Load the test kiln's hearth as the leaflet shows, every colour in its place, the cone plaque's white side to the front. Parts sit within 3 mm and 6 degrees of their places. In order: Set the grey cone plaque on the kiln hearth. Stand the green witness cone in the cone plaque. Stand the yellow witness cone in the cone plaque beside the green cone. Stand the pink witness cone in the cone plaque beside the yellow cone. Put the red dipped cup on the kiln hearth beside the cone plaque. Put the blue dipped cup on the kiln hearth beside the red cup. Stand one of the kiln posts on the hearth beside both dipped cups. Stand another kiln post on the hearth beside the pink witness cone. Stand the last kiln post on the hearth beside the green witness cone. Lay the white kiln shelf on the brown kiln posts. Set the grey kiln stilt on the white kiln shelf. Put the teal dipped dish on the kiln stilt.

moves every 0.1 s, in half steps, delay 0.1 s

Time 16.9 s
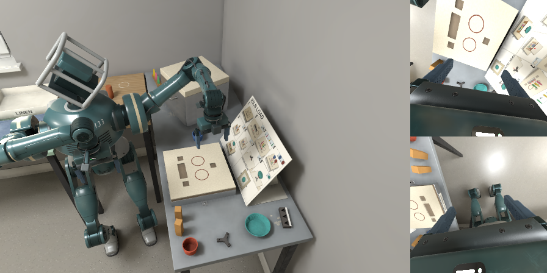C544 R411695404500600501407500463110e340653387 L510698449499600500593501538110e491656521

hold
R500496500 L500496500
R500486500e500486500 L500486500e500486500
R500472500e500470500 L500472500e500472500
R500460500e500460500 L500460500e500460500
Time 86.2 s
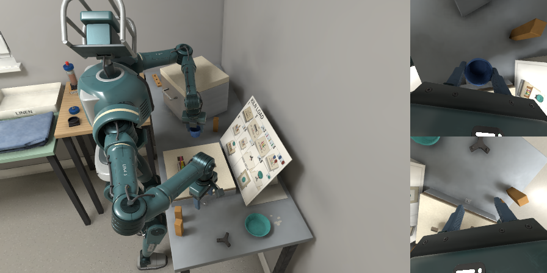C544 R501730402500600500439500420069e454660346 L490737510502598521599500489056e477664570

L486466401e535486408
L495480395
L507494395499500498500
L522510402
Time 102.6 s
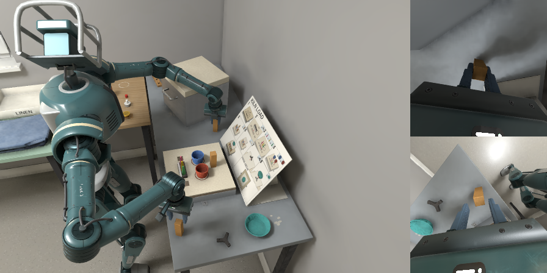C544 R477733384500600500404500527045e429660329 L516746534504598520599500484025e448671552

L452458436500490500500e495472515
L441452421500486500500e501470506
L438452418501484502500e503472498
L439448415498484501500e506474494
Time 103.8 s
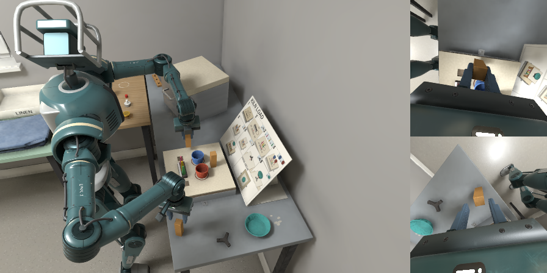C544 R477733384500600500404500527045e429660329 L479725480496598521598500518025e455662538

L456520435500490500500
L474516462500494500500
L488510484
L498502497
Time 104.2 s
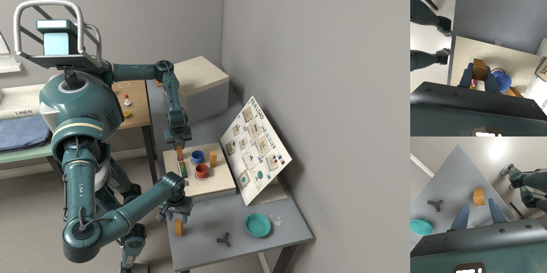C544 R477733384500600500404500527045e429660329 L472729470495598521597500523025e457665532

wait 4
L501498502
hold
L501500502
hold
hold
L503506498498498501500
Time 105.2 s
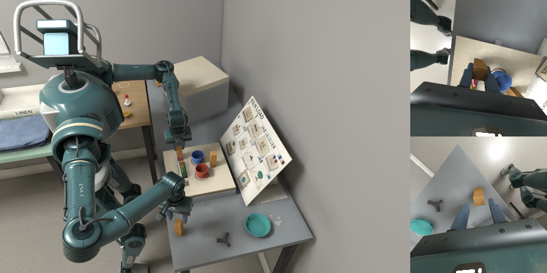C544 R477733384500600500404500527045e429660329 L473729471495598521597500523025e457665532

L506514499499498503500
L503514498
L502510499
L500508500
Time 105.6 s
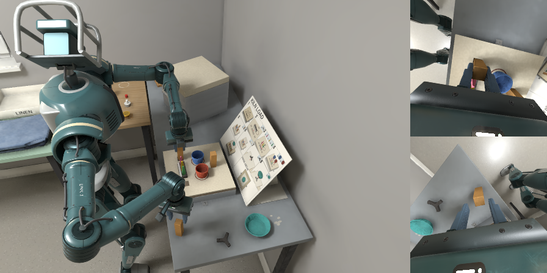C544 R477733384500600500404500527045e429660329 L473731470494598520597502523025e457667531

L500508500
L500508500
L500506500
L500504500
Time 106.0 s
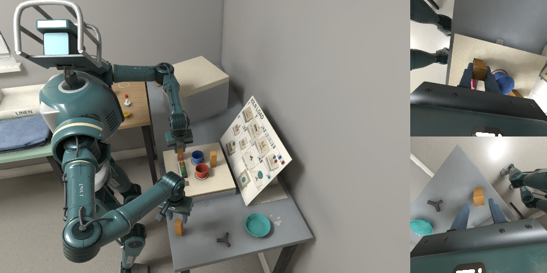C544 R477733384500600500404500527045e429660329 L473733470494598520597502523025e456668531

hold
hold
L500500500500500500511
hold
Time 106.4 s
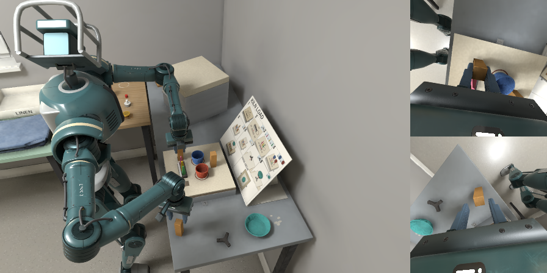C544 R477733384500600500404500527045e429660329 L473733470494598520597501523025e456668531

hold
hold
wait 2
R498518501500502500500 L500484500
R498536501 L500466500
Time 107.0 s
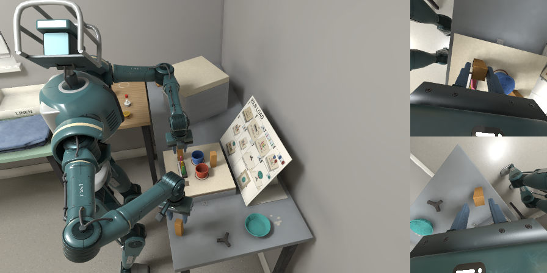C544 R477734384500600500404500527045e429660329 L473733470494598520597501523036e456668531

R498546501498502501500 L500450500
R499546503 L495442508
R501540502 L484434531
R500532500502500499460 L469432556e484454561
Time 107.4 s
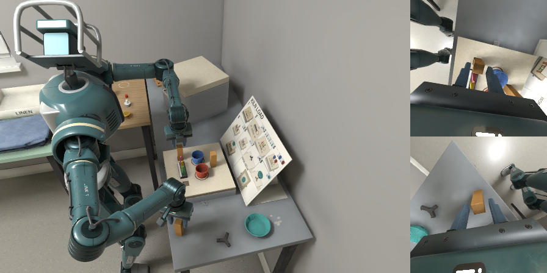C544 R477743384499600499404500528045e432661330 L473722472494598520597501523036e457663532

R500518500502500499460 L468438578e472434578
R498506501500500500460e503500501 L472446592500498500500e460440588
R500500500500500500465 L476456599502498496500
L481458603504498491504
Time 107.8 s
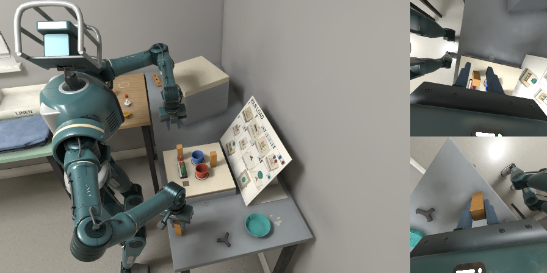C544 R477746384500600500404500528025e434662331 L467709488495598520597500524036e451652548

L484464605503498486500
L486464604505498485500
L486464607507498484500
L486466607506498482503
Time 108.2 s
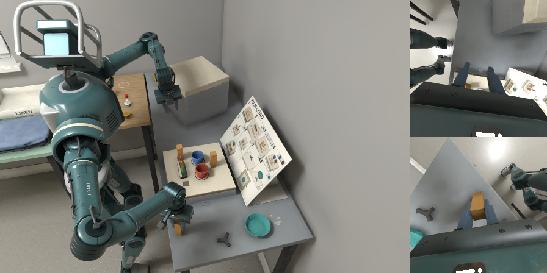C544 R477747384500600500404500528025e434661331 L463701511505597523596489525040e438648567

L484468605506498482500e402492574
L485472598506498482500e402496562
L491484562504498488500
L497496523
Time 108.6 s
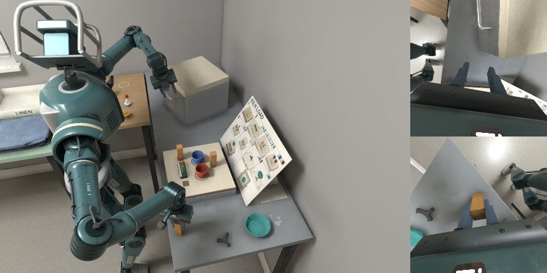C544 R477747384500600500404500528025e434661331 L460695532517595526594476526043e417646583

hold
hold
hold
hold
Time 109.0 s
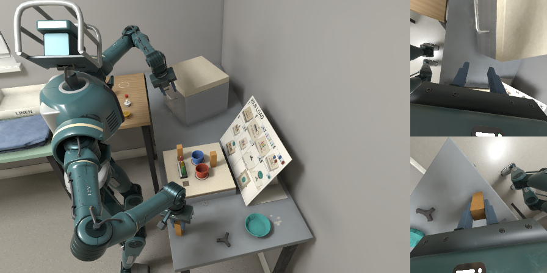C544 R477747384500600500404500528025e434662331 L460695533518595527593475526043e414647584

R500498500
L499500498
hold
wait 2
R502482515500496500500 L494492544502500492503
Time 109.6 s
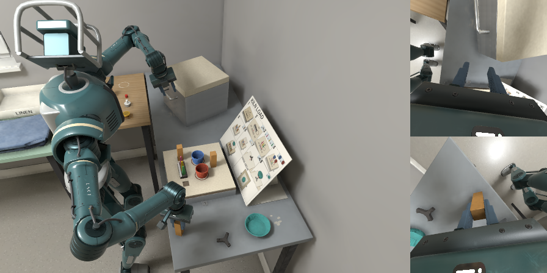C544 R477746384500600500404500528025e434662331 L460695533518595527593475526043e414646584

R503464531500492500500 L486484588506500482505
R503444555498482501500 L481482612506498480500
R507432573498474501500 L481484612506498480500
R509430584500470500500 L482488609508498479500
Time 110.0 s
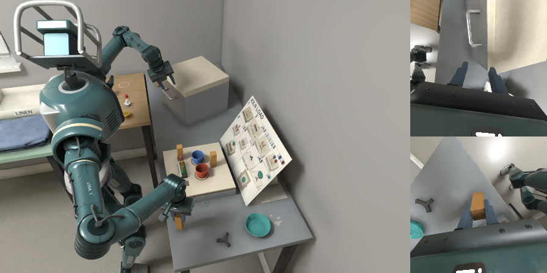C544 R477740390500600500402500522025e437661332 L458692548527592530590466525048e398650591

R509434588500468500500 L481490607508498479504
R507448596500466500500 L478492610507496477500
R507468604500466500500e589480570 L480494610507496477503
R507492608502468499500e588482580 L480494610507498477500
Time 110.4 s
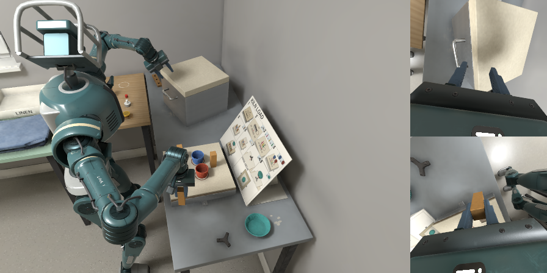C544 R479726409500600499400500498025e452657341 L454690571540585535583450525052e370658592

R508512605502474499500 L479494609508498479500e400532467
R509526584500484500500 L478492610508498479500e415534465
R509528558500492500500 L480492610509498476504
R508518528 L479492609509496476500
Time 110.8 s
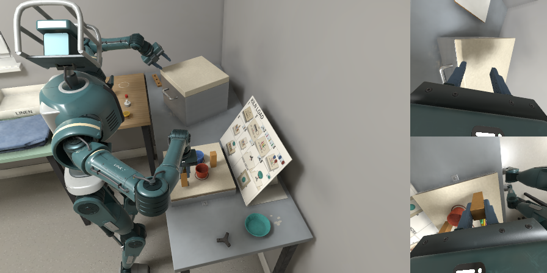C544 R481728432500600499402500479025e471656361 L449688598554574541572434522058e345666584

L477492608507496477503e454518470
L477496608507498477500e466518474
L478502610508498479500e470518478
L476516606510498478500e480518482
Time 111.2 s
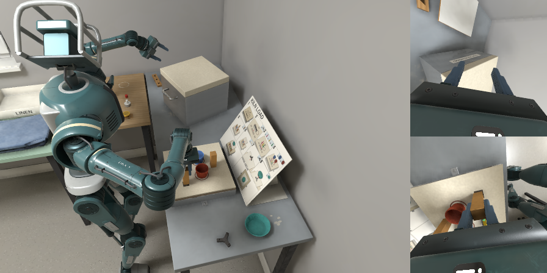C544 R482730434500600500402500479025e472657362 L444687621565561546559422520062e336669578

L476530599508498479504e484516486
L473550591508496479500
L475564578508498479500
L476580564508498479500e497512495
